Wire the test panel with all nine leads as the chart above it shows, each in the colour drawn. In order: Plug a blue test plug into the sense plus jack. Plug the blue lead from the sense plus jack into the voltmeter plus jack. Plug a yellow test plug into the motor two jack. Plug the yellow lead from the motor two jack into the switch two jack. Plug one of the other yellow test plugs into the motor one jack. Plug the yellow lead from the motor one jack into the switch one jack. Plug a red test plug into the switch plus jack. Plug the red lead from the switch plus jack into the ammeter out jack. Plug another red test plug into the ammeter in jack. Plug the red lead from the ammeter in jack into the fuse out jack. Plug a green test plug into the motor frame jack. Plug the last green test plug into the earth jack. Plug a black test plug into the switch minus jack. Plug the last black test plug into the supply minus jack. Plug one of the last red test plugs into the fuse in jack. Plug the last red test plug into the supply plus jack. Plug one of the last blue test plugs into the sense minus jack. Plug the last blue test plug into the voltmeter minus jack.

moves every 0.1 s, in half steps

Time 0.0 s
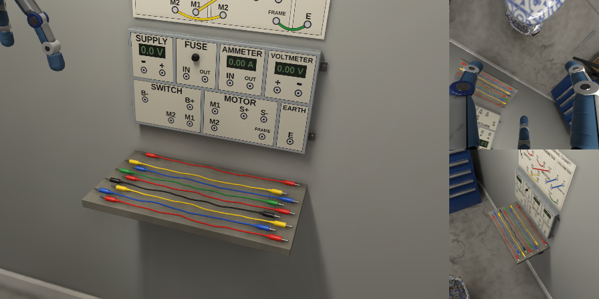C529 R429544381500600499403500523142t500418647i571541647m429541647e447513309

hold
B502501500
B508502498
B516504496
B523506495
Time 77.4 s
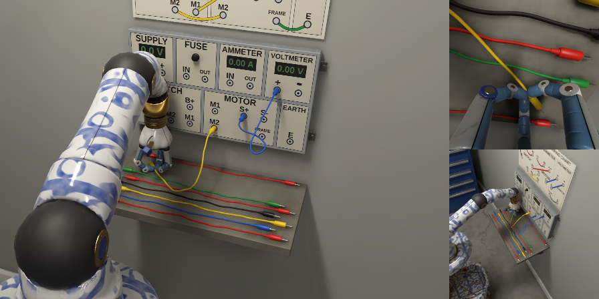C529 R459664509500600501419499559002t500499631i511507631m490506631e460568433

Rm503498498
Rt500503498i497497498m504498497
Rt500504498i496497497m505497497
Ri495496497
Rt500505497i494495496m507496496
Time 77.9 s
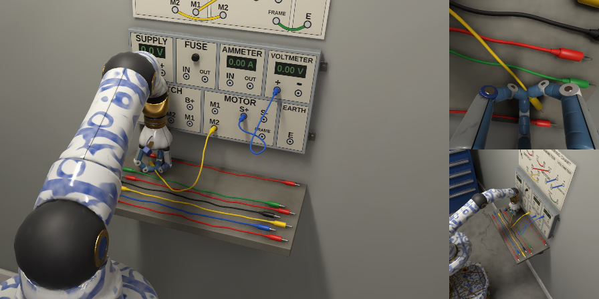C529 R459664509500600501419499559001t500499631i511507631m490506631e460568433

R502498499
R502494499
R503482492501502502500i495496497m506496496
R501470484503506501500t500503499i498498499m504497498
R499456471506512499500t500502499i499498499m503498498
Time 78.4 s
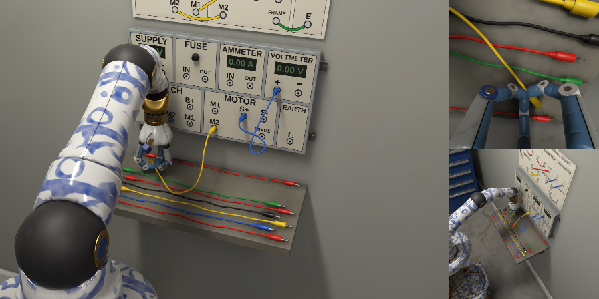C529 R459660506500600502421498561001t500499632i510507632m490506632e460564431

R496446460510516497500
R490438449513522498500t500503498i497497498
R488438444513528500500t500504497i496497497m504497497
R489444447515534499500i495497497m505497497
R494452456516536501500t500505497i495496496m506496496
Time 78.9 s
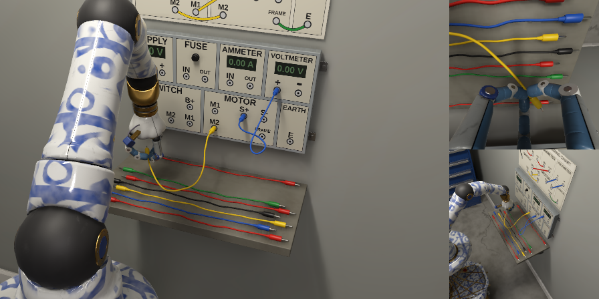C529 R457645494503599516438490578001t500499632i510507632m490506632e457541417

R499464471519534502500t500506496i494496495m507496495
R506474486519534502500i493495495m508495495
R509482496518534505500
R512486501518534505500
R516488510517530503500t500506496
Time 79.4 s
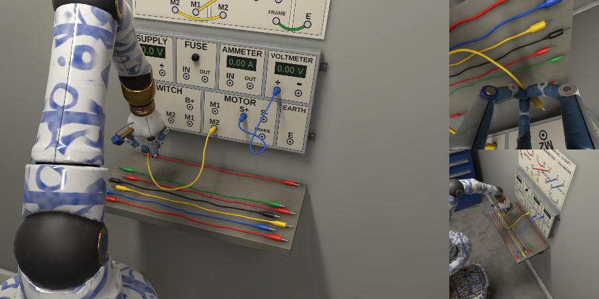C529 R459639492508595531464474590000t500499632i510507632m490506632e452531407

R513490518517528503500
R515492526514522502500i495496496m507495495
R516494532511518504500t500504498i497497498m504497497
R515496535508512503500t500503498i498498498m504497498
R512498534504508500500
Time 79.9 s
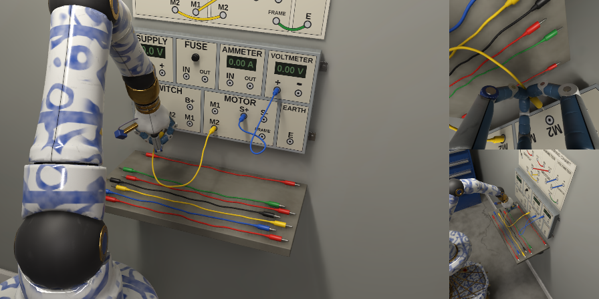C529 R463638500511592539480464591001t500499633i510507632m490506633e450532408

R509500527
R505500520503502501500
hold
R502498504
R500498500
hold
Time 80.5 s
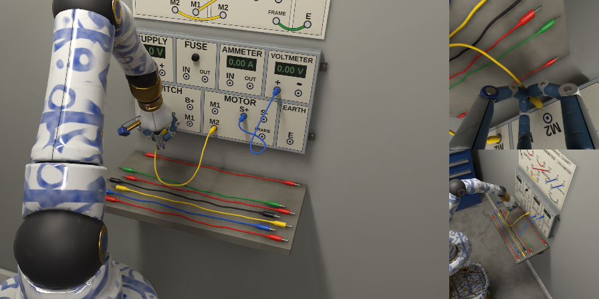C529 R464638503512591539482463591001t500499633i511507632m490506633e450535411

hold
hold
R501496502500502500500
R503492505
R504488512500504500500
R506486513501504502500
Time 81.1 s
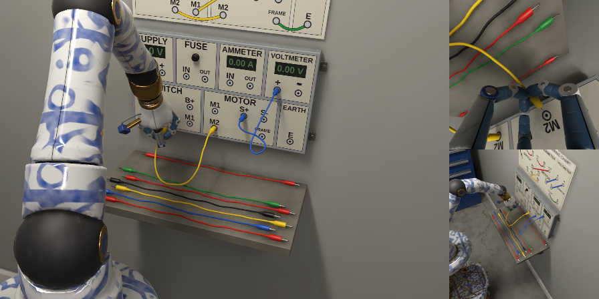C529 R464636504512591539483463591001t500499633i511507632m490506633e450535411

R506490513
R504494509500502500500
hold
R500500500
hold
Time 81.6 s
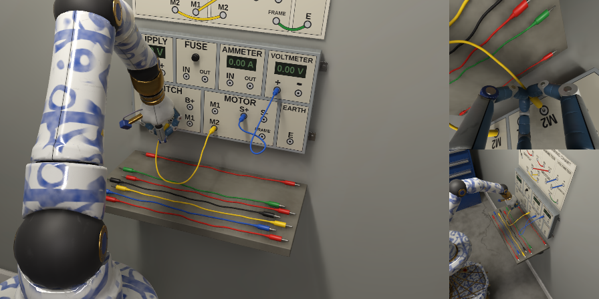C529 R465635507513591539485463592001t500499633i511507632m490506633e450535412

hold
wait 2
R502500504
R503500505
R504502507
R505502506
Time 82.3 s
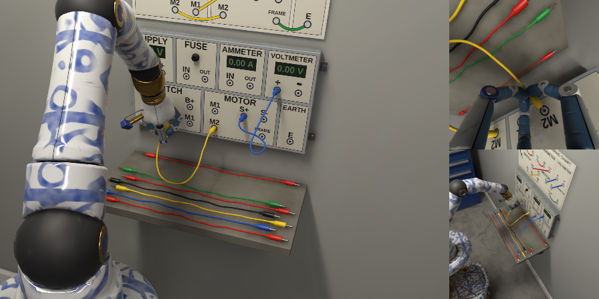C529 R466635507513591539485463592001t500499633i511507632m490506633e451536413

R505500506
R504500507
R504500507
R504500507
R504500507
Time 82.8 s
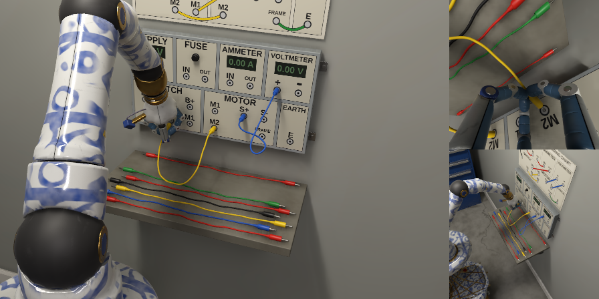C529 R467636509513591539485463592001t500499633i511506632m490506633e451537414

R499500498i496498498m504497497
hold
hold
hold
hold
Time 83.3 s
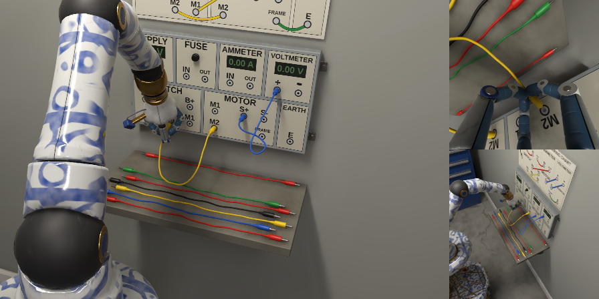C529 R467636509513591539485463592001t500499633i511506632m490506633e451537414

hold
R499496498504500500500
R497492499510500497500
R498486496513500496500
R499484498515500495500
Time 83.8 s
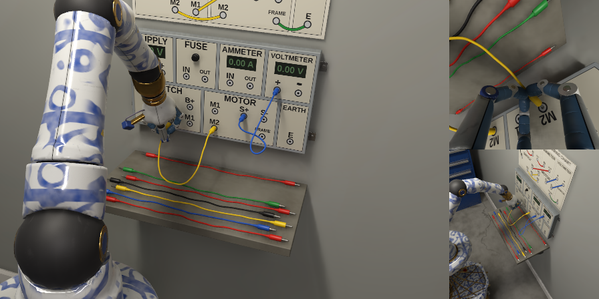C529 R466635509514589543484459590001t500499633i511505632m490506633e450535412

R499484498515500495500
R500484500515500495500
R500488500513500496500
R501492502510500497500t500505497i495498497m505497496
R501496502i494498496m506496495
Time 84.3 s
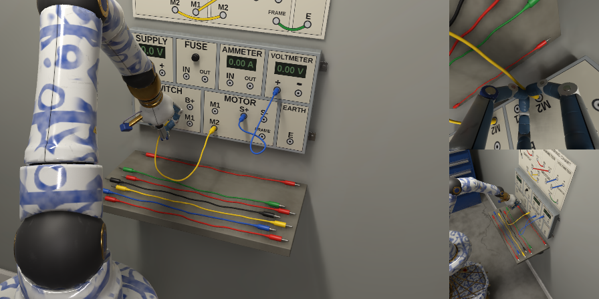C529 R466631509517582555482448584001t500499633i511505632m490506633e446532408

Rt500506496m507496495
Ri492497495m507495495
Rt500507495i491496494m508495494
R502500504
R503500510
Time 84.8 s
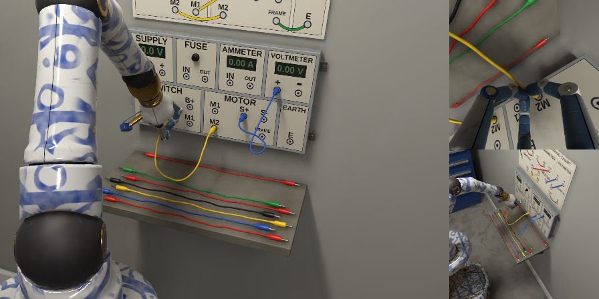C529 R466630509517582555482447583000t500499633i512505632m491506632e446532408

R504500516
R504500521t500505496i493498496m505497496
R505498520t500504497i494499497m504497497
Rt500505497
R504500512i494499497m505497497
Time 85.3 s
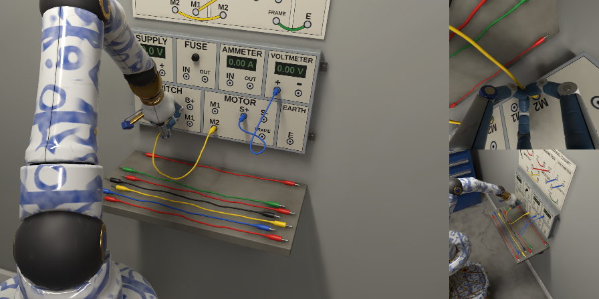C529 R467630511517582555482448583001t500498633i512504631m491505632e447533409

R504502513t500507496i493499497m506497496
Ri493499496m507496495
Rt500508495i492498496
Rm508496495
hold
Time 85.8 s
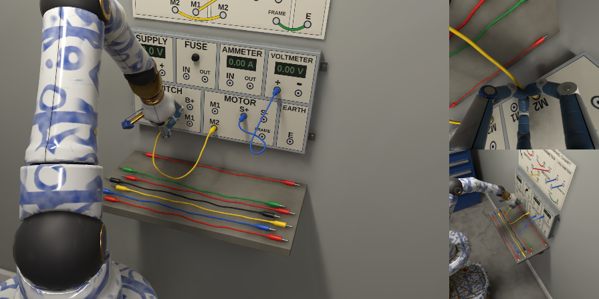C529 R467630511517582555482448583001t500497633i511503631m491505632e447533409

hold
R504502513
hold
R504500513
hold
hold
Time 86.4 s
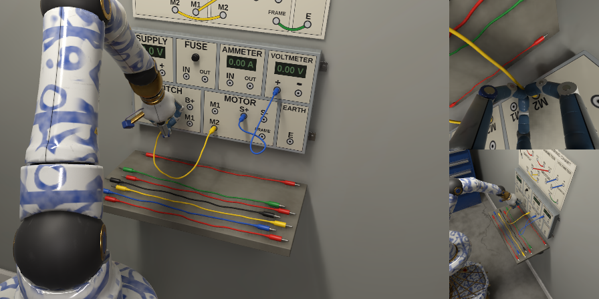C529 R467630511517582555482448583001t500497633i511503631m491505632e447533409

R504502513
hold
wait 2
R504500513
hold
R504498513
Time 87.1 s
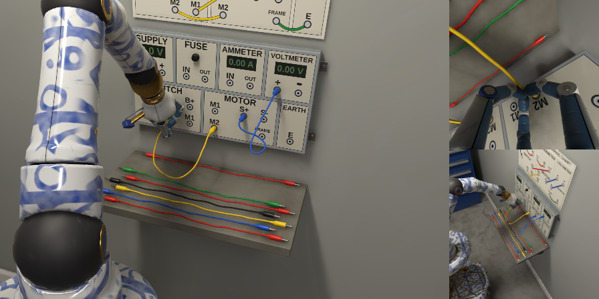C529 R467630511517582555482448584000t500497633i511503631m491504632e447534410

hold
R505498515
hold
hold
hold
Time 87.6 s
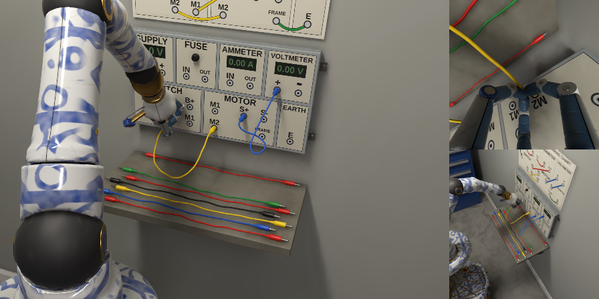C529 R468629512517582555482448583000t500498633i511503632m491505632e447534410

R501502502
hold
Ri492498495
hold
R500500500
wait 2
Rt500508494
hold
R502500504t500505495i493498496m506496495
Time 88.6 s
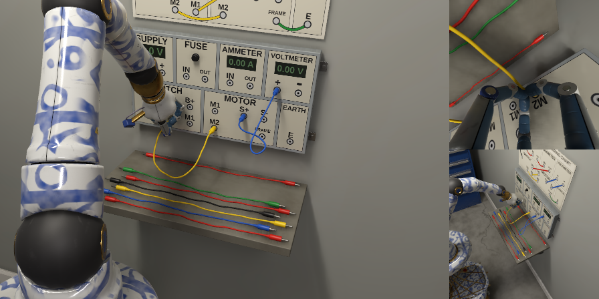C529 R467629512517582555482448583000t500499633i511504632m491506632e447533409

R501500506t500495499i499501499m500500498
Rt500485501i504504501m494503500
R500498500t500483501i505506501m493504500
R498492487t500484500i505507502m494504501
R492486475t500493499i504507502
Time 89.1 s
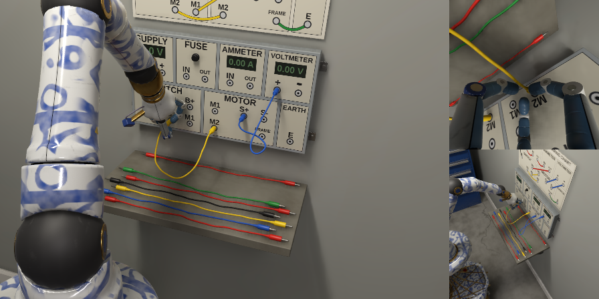C529 R467628511517582555482448583021t500480633i516509632m485509632e447533409

R486482458498500501500t500499499i502503501
R482480442i500501500
R475484427494498501500i500499500
R472490416489496501500
R466500410480492501500
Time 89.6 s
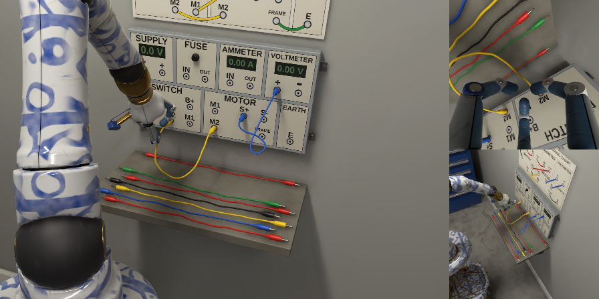C529 R461625494515584552481451585023t500481632i517510633m484510632e445524397

R464508409474490502500
R461516412469488504500i499500500
R458522416464484504500
R455528427465480502500
R448532441469476500500
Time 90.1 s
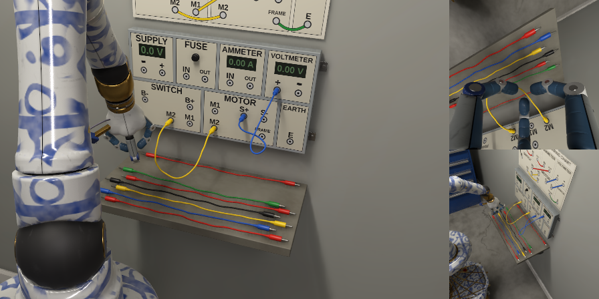C529 R450630472508595529469475592022t500481632i516510633m484510632e447520388

R442538460475472499500
R437544476479468497500
R432548494485466496500
R433550509489466496500
R442546527492466497500
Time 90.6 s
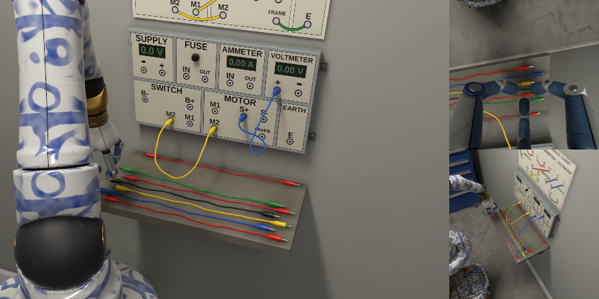C529 R433642469505598517443489581022t500481632i516510633m484510632e442525397

R455540545494470496500
R475532566496476497500
R493526584499482498500
R510520596499486498500
R522518603502490499500
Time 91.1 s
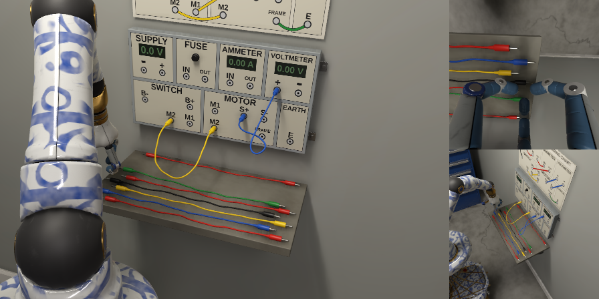C529 R430650488505599513429494570022t500481632i516510633m484510632e441538413

R532514600502492499500
R541512591
R544508574503498501500
R544506556503498501500
R537502538
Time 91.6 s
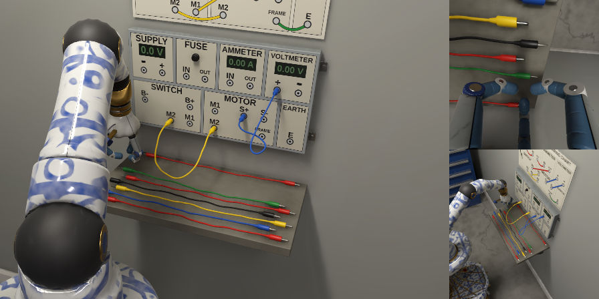C529 R440653508504599514426494567022t500481632i516510633m484510632e446553426

R526502525
R513502513
hold
R503498501
hold
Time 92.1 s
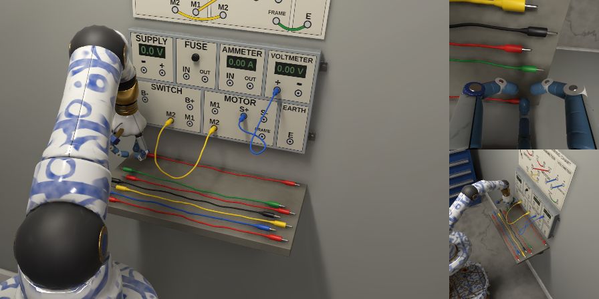C529 R442653510504599514426493567022t500481632i516510633m484510632e448556428

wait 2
Rm503498501
Rm495503503
hold
Rm494503503
Rm494503503
Rm494503502
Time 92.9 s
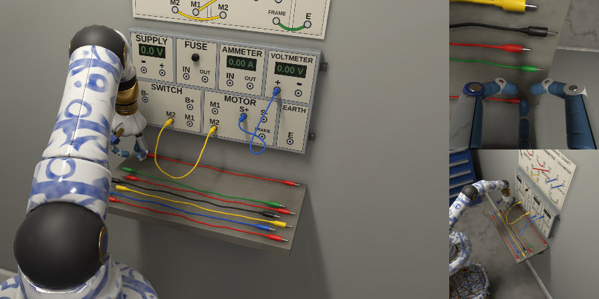C529 R442653510504599515426493567026t500481633i516510633m479512636e448556428

Rm494503502
Rm494503502
Rm494503502
Rm494504502
Rm494504502
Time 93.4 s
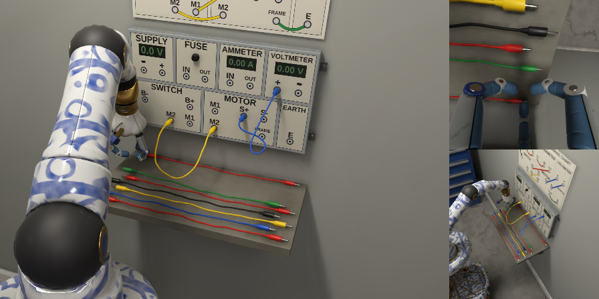C529 R442653510504599515426493567033t500481632i516510633m470517639e448556428

Rm494504501
Rm494504501
R502502499m494504501
R504502500m494503501
R511504499m495503501
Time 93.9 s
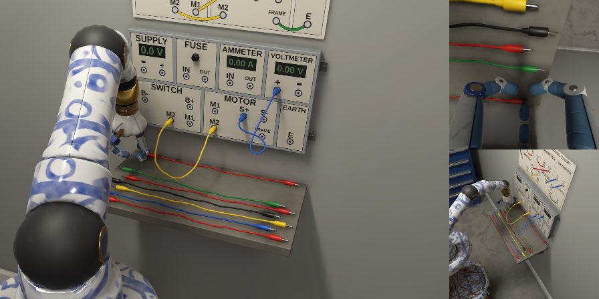C529 R443653510504599515426493567040t500481632i516510633m461523641e448556428

R515506499m496502501
R515508499m497502501
R516508501m497502501
R518506500m497501501
R520506499m497501501
